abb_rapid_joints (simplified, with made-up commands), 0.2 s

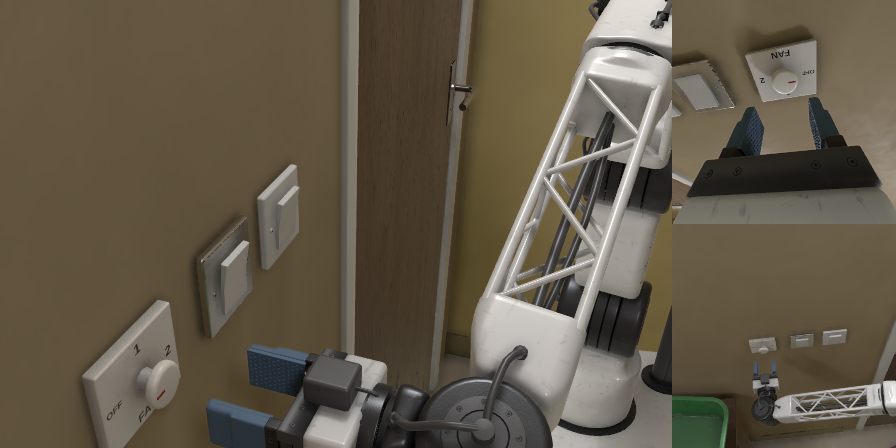R joints 20 10 14 88 -93 82 -67, 771 -473 1342, -20 -98 0, 98 -20 0, 57. Camera 1163 -336 1734, -86 -14 -50, -16 99 0
MoveAbsJ [20.1,10.3,14.3,88.4,-93.4,81.9,-66.6], v10, fine, tool0;
g_MoveTo 57.1;

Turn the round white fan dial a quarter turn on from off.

MoveAbsJ [21.3,10.7,14.5,88.1,-93.9,80.8,-66.3], v100, fine, tool0;
g_MoveTo 56.0;
